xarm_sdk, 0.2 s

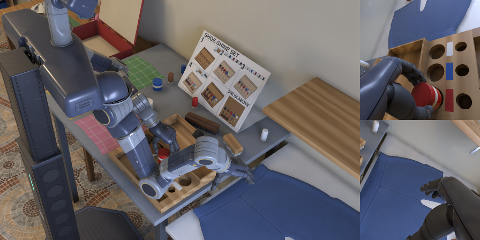R 330 -521 223, 0 0 -100, 98 -17 0, 96, tips 15 -12 123, 21 106 124, 4 106 125, -13 107 122, -28 104 102. L 298 -189 80, -1 0 -100, -58 81 0, 41, tips 15 -16 124, 24 -70 126, 7 -73 125, -10 -42 56, -22 -41 51. Base. Camera -339 -1125 1290, 44 59 -67, 82 -57 4
right.set_servo_cartesian([329.7, -521.2, 223.0, -179.8, -0.2, 80.0])
right.set_gripper_position(850)
right.move_thumb(14.9, -12.0, 123.1)
right.move_index(21.1, 105.6, 124.2)
right.move_middle(3.9, 106.3, 125.3)
right.move_ring(-12.5, 106.7, 121.6)
right.move_little(-28.2, 104.4, 102.2)
left.set_servo_cartesian([297.6, -188.9, 80.3, 179.9, -0.5, -144.4])
left.set_gripper_position(359)
left.move_thumb(15.1, -16.0, 124.4)
left.move_index(24.3, -70.3, 125.7)
left.move_middle(6.6, -72.6, 125.2)
left.move_ring(-10.3, -41.8, 56.1)
left.move_little(-21.7, -41.4, 51.2)
base.move(0.0, 0.0, 0.0)

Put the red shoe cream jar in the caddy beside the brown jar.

right.set_servo_cartesian([329.7, -521.3, 223.0, -179.8, -0.2, 80.0])
left.set_servo_cartesian([297.9, -190.7, 77.7, 179.9, -0.5, -144.4])
left.set_gripper_position(227)
left.move_thumb(15.7, -30.8, 122.3)
left.move_index(23.0, -62.2, 123.4)
left.move_middle(6.4, -65.1, 123.2)
left.move_ring(-10.6, -42.0, 55.9)
left.move_little(-21.3, -41.4, 51.0)
base.move(-0.2, 0.0, 0.0)
